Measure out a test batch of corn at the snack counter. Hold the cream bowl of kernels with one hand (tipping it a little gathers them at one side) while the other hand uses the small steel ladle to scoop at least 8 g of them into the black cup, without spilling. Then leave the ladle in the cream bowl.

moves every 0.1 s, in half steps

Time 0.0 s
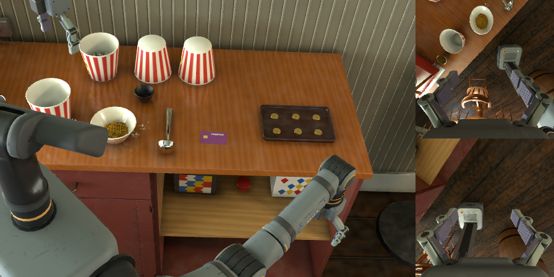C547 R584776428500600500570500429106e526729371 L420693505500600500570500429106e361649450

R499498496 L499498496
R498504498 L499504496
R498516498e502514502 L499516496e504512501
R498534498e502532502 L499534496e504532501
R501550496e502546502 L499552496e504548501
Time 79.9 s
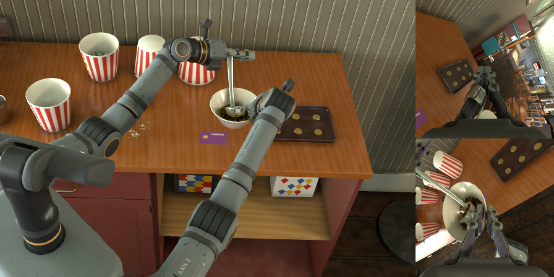C547 R546745499490578562574547452006e513723394 L542731544590530532542420458000e443735463

hold
hold
hold
hold
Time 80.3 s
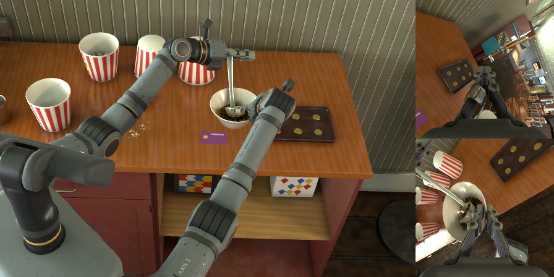C547 R546745499490578562574547452006e513723394 L542731544590530532542420458000e443735463

hold
hold
hold
hold
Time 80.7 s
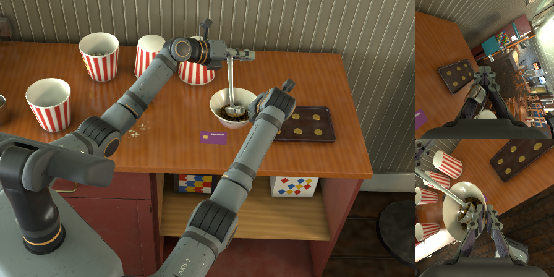C547 R546745499490578562574547452006e513723394 L542731544590530532542420458000e443735463

hold
hold
L498502489497504504500
L499510484495508507500
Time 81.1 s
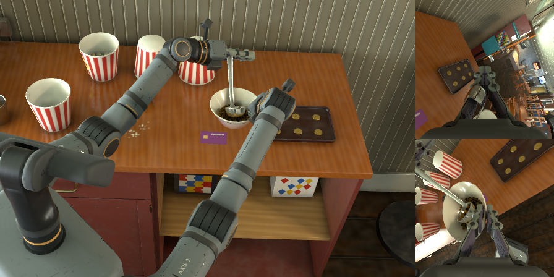C547 R546745499490578562574547452006e513723394 L542731544590530532542420458000e443734463

L500518478492510511500
L501522474492512513500
L501522474492512513500
L500516476494510509540
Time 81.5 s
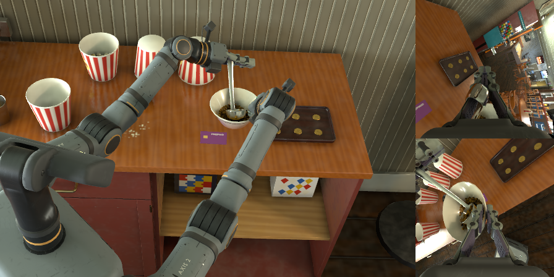C547 R546745499490578562574547453006e513723394 L542735541589538523545421459000e444732463

L499508482497506506500
L499504486498504502500
L496504491494502499500
L491504494492502497500
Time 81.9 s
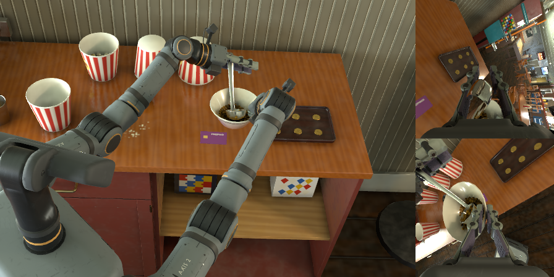C547 R546745499490578562574547453006e513723394 L542737539589541519545420459031e444732463

L481498491497504491500
L472490487504504487500
L463482481516506480500
L455478478525506476500
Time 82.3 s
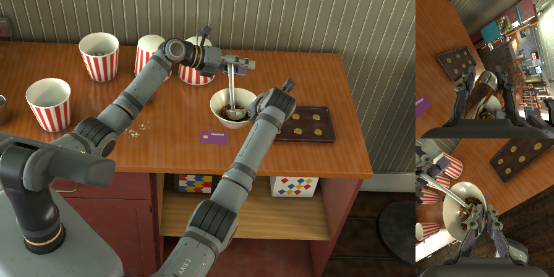C547 R546745499490578562574547453006e513723394 L538736538592534518538418457040e440738463

L451480477531508473500
L449484479533508474500
L455488482531506477500
L462490487528506481500
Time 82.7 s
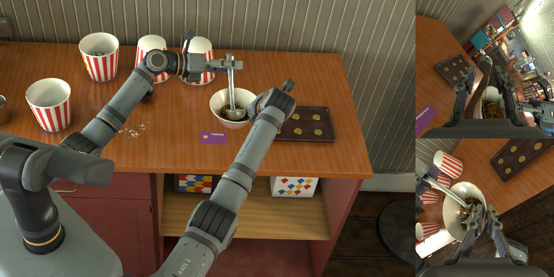C547 R546745499490578562574547453006e513723394 L530734535597516519524423441040e429749461

L475492489521504485500
L485494493514504490500
hold
L497496495503500496500
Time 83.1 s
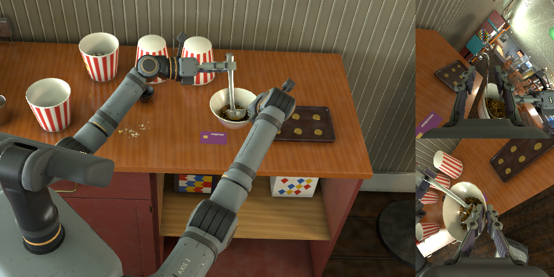C547 R546745499490578562574547453006e513723394 L526733535598508518518428433040e425752460

hold
hold
hold
hold
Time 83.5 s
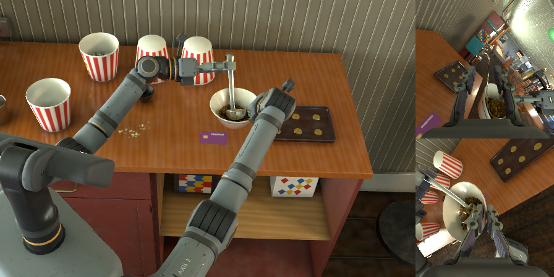C547 R546745499490578562574547453006e513723394 L526733535598507518517428433040e424752460

hold
hold
L501496494
hold
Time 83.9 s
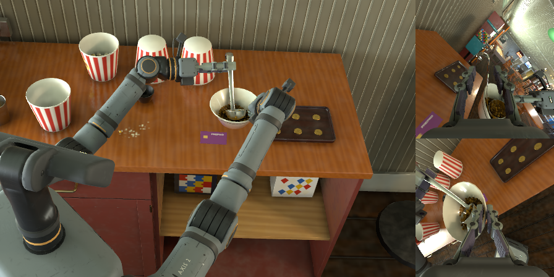C547 R546745499490578562574547453006e513723394 L526734535598507518517428433040e424752460

L499496494
hold
hold
hold
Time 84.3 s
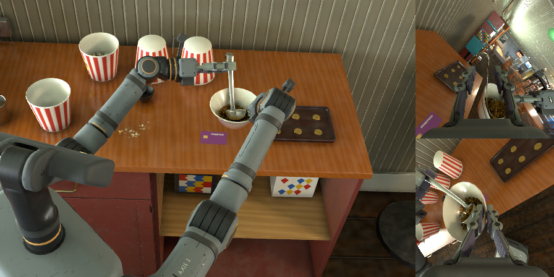C547 R546745499490578562574547453006e513723394 L526734534598507518517428433040e424752460

hold
hold
hold
hold
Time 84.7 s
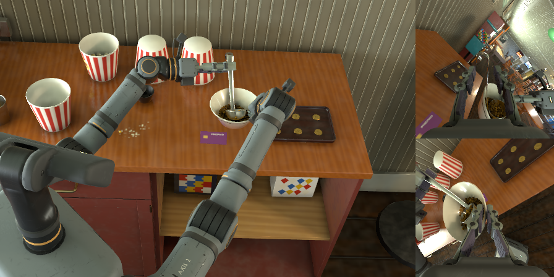C547 R546745499490578562574547453006e513723394 L526734534598507518517428433040e424752460

hold
hold
hold
hold
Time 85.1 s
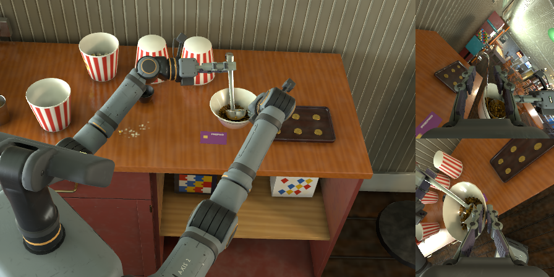C547 R546745499490578562574547453006e513723394 L526734534598507518517428433040e424752460

hold
hold
hold
hold
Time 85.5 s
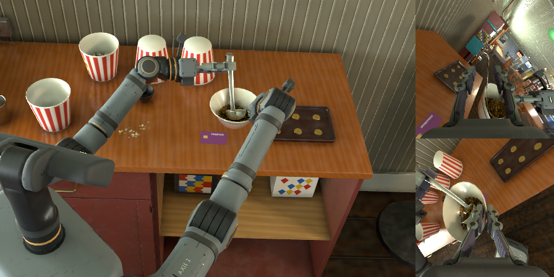C547 R546745499490578562574547453006e513723394 L526734534598507518517428433040e424752460

hold
hold
hold
hold
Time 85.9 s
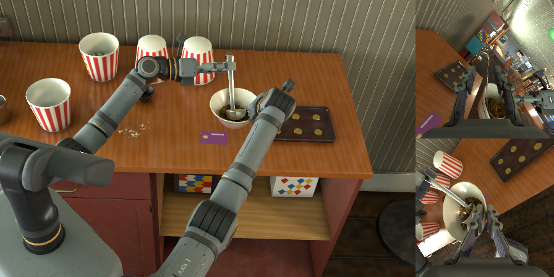C547 R546745499490578562574547453006e513723394 L526734534598507518517428433040e424752460

hold
hold
hold
hold
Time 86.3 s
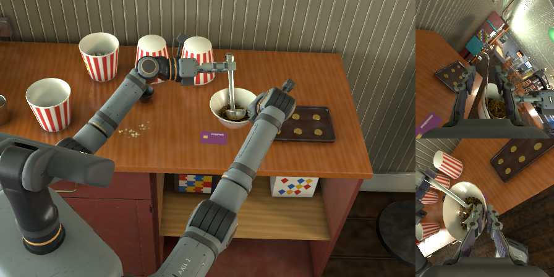C547 R546745499490578562574547453006e513723394 L526734534598507518517428433040e424752460

hold
hold
hold
hold
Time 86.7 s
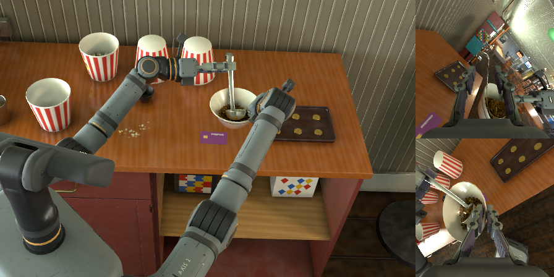C547 R546745499490578562574547453006e513723394 L526734534598507518517428433040e424752460

hold
hold
hold
hold
